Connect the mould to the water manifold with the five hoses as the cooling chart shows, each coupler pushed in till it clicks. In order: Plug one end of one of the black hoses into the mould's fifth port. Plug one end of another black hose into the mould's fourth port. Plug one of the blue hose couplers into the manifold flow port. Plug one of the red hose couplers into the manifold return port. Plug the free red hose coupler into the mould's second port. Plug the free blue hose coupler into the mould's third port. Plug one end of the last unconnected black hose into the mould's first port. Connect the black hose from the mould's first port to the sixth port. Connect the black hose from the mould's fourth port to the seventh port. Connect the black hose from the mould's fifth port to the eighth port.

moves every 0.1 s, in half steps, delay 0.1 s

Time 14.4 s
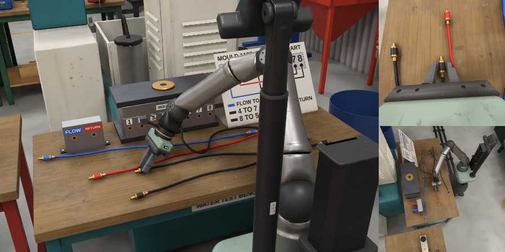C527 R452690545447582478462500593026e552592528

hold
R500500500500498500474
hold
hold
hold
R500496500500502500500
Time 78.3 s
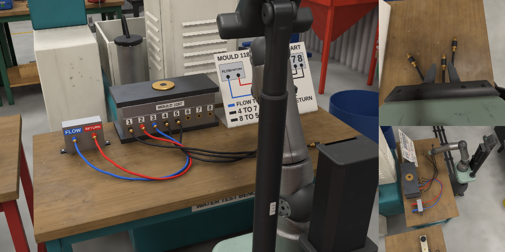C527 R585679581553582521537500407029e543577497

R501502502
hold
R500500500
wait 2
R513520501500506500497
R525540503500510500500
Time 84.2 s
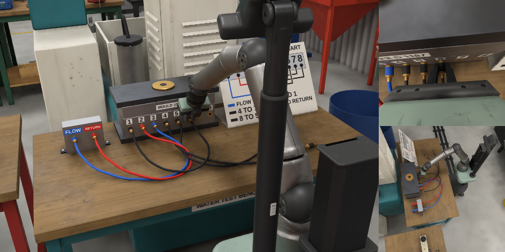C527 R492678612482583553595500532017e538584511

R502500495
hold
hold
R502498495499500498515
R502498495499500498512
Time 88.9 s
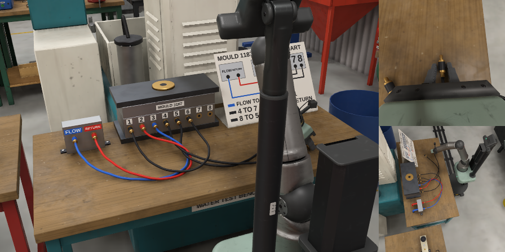C527 R601691576553582523540500408017e545579504

hold
R498496501500498500500
R493468503500490500500
R481440506500482500500
R459432510500474500500
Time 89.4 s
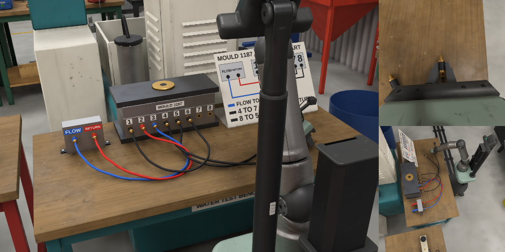C527 R599684577551582527546500411017e549576497

R439440519500466500500
R423452523500462500500
R417464525500462500500
R412476528500464500500
R409482527500464500500
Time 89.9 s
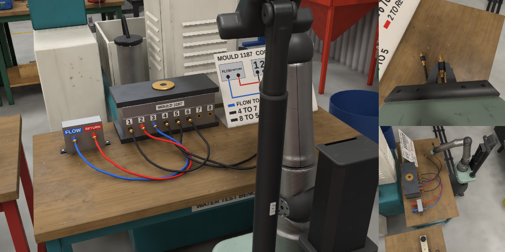C527 R578672583539582542574500432017e554572484

R409486527500462500500
R409488527501462502500
R407492527501462502500
R407494527500462500500
R407496527500462500500
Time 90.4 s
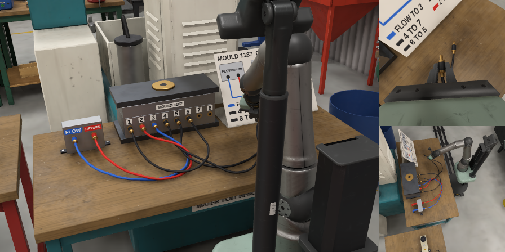C527 R552669591521582554593500464017e552572484

R409500527498462501500
R409502527498462501500
R408504529501462502500
R408506529501464502500
R410510528501462502500
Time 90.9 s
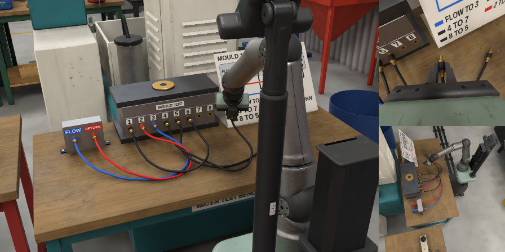C527 R524670600499582557600500503017e547574491

R413516529500462500500
R417522530500464500500
R432528528501468502500
R453530523501476502500
R475522512500486500500
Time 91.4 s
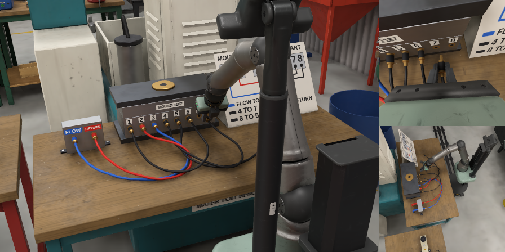C527 R506676607483582554595500530017e545579504

R491512504
hold
hold
R500500500
hold
hold
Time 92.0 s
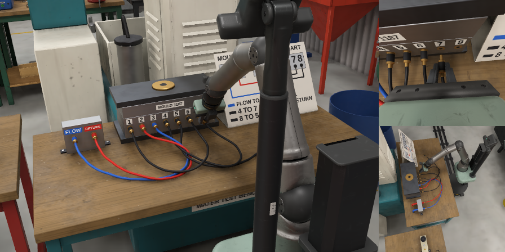C527 R505677607482582554595500532017e545580506

hold
R496500512
R493500525
R493502525
R494498522
R493500520
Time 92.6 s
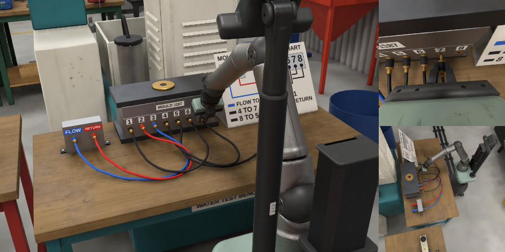C527 R504677612482582554595500532017e544582509

R494500522
R492500523
R491500525503500501500
R492500523
hold
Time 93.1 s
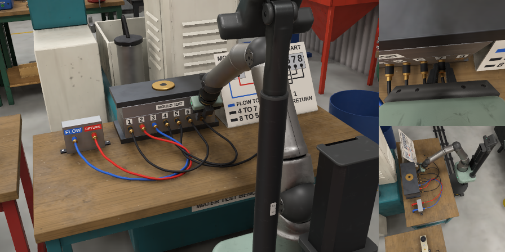C527 R503677615482583553595500532017e543583512

R499500507
R501500497
R502500495
hold
hold
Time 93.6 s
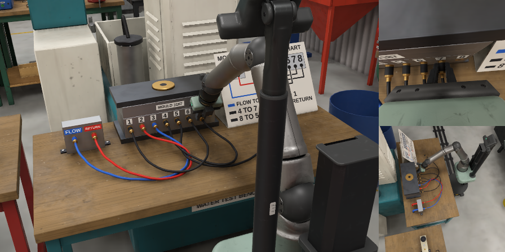C527 R503678615481582555595500532017e543583512

R502498495500500500515
R502498495500500500512
hold
hold
R504486494500502500500
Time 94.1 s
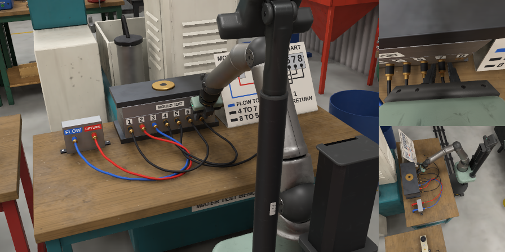C527 R503677615481582555595500532029e543583511

R512460482500506500500
R534450473500516500500
R564462467500526500500
R586480467498532501500
R595492474498534501500
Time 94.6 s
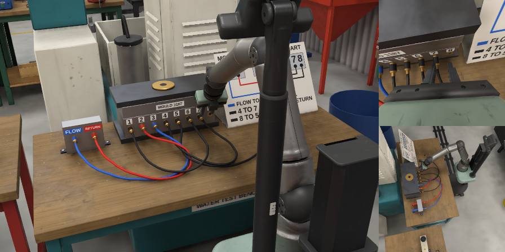C527 R513668608490582557598500517029e545577498

R598502481499536498500
R599508483499536498500
R600510485499534498500
R601512489500534500500
R600514491500536500500
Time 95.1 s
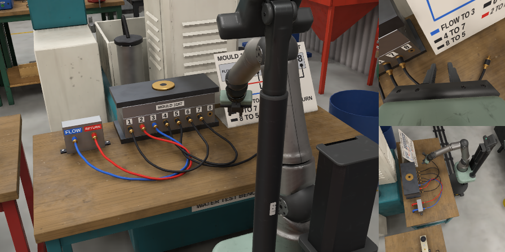C527 R541669603509582557599500484029e547575493

R598516492499536498500
R596522491499534498500
R596528491500534500500
R583528492500532500500
R564528493500526500500
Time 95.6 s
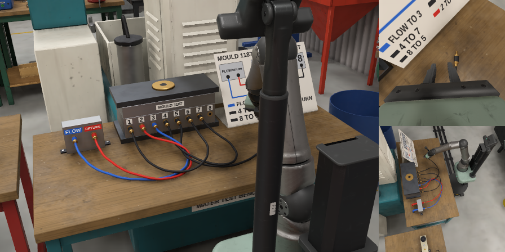C527 R568675601527582550588500452029e546576497

R541522494500516500500
R521512498499508498500
R506504498
R502502499
hold
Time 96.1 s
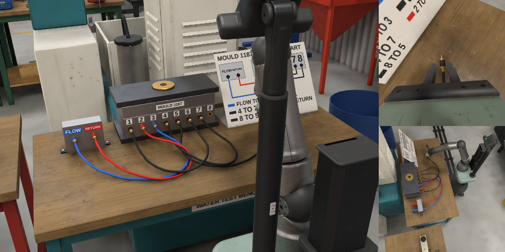C527 R576679599533582547582500443029e544577500

hold
hold
hold
R506520510500500500497
R512540519
R511552515
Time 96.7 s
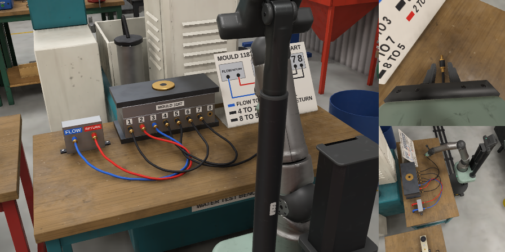C527 R577683601533582547582500443026e543579505

R504548505
R500530500
hold
hold
R500500500500500500474
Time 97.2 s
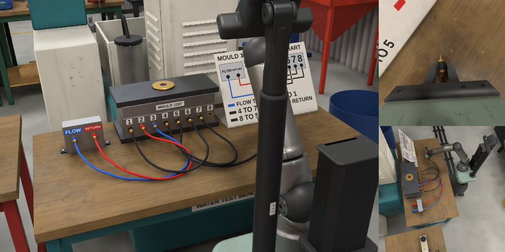C527 R578691602533582547582500443026e541582510

R500500500
hold
hold
R498496501
R492472501500494500500
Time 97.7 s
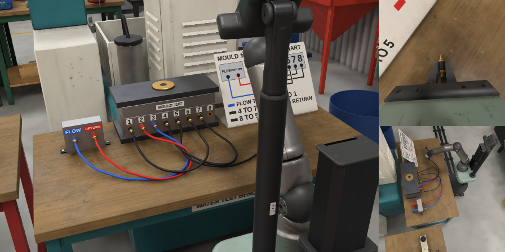C527 R578690602533582547582500443017e541582509

R482448503500486500500
R462442503501476502500
R442448507501470502500
R427460506500466500500
R419472507500466500500
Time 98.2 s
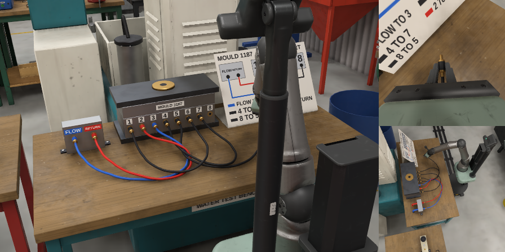C527 R563676604519582554594500467017e549576499

R417480508500466500500
R415486509500466500500
R415490509500466500500
R414492507500466500500
R415496509501466502500
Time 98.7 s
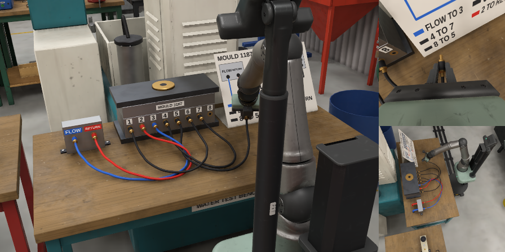C527 R539673606501582557600500499017e551575497

R415502509501466502500
R417506513500466500500
R419508514500466500500
R435516516501472502500
R452520515501480502500
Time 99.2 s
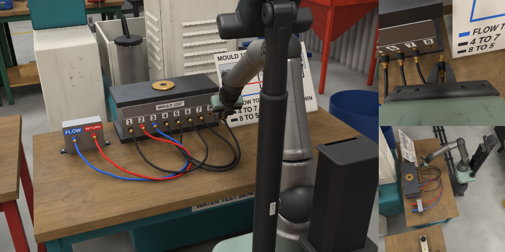C527 R518676610484582555596500529017e552578504

R474514511500488500500
R491508504
hold
hold
hold
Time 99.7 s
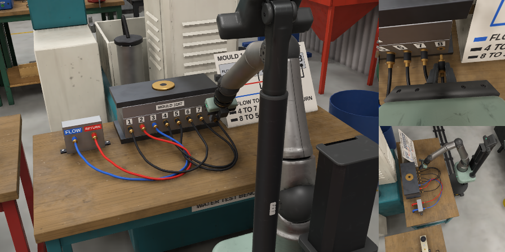C527 R516677611482582555595500532017e552579508

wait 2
R497502514
R494502526
R494502526500502500500
R495498519
R493500520
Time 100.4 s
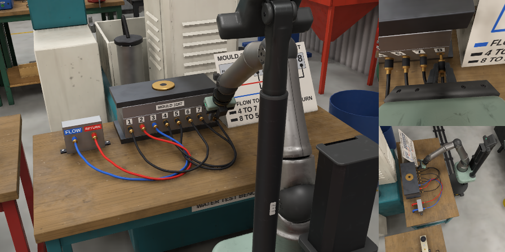C527 R515678616482582555595500531017e551582511

R495500524
R493500525
R492500527503500501500
R495500524
R496500517
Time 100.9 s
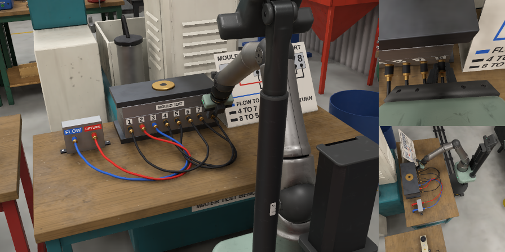C527 R513678619482583553595500532017e550583515

R499500507
R503500497
hold
hold
R502500495500500500515
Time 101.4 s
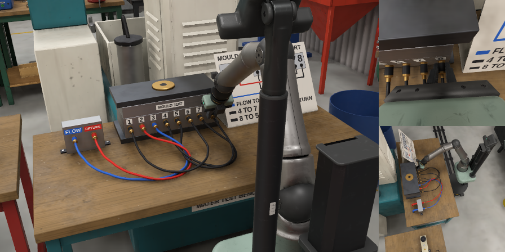C527 R513678619482581555595500532017e550583514

R502500495500500500512
hold
hold
R502496499
R503474492
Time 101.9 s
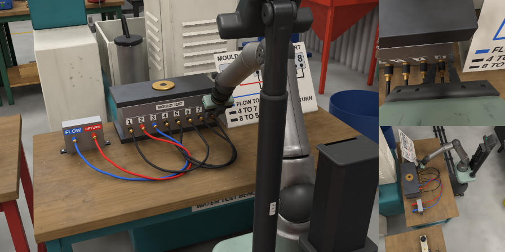C527 R514678618482581555595500532029e550583513

R506448482500500500507
R511430469
R515426457500500500509
R518428445
R522434437498500501509
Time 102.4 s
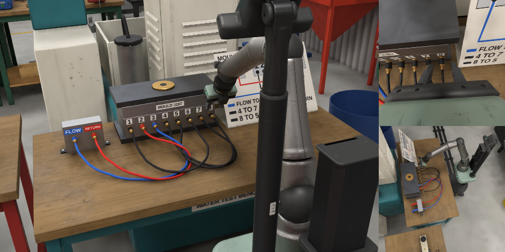C527 R517661610481581555595500532045e554575498

R522440433
R524446432499500498506
R522456437
R518468449
R510484472
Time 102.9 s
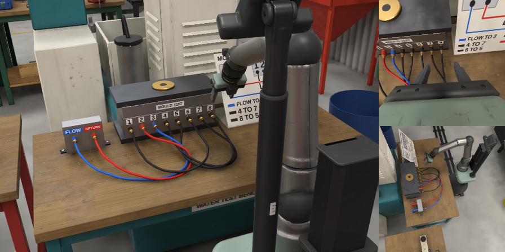C527 R523647592482581555595500532060e557570476

hold
hold
R500500500
hold
hold
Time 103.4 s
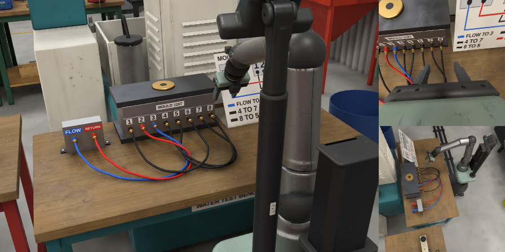C527 R523645590482582555595500532060e558570475

hold
hold
hold
hold
hold
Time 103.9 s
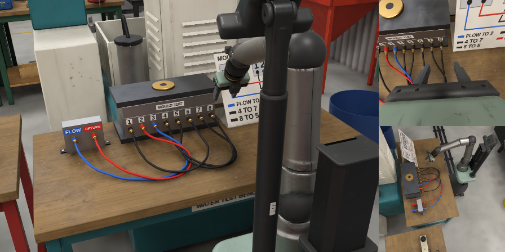C527 R523645590482582555595500532060e558570475

done
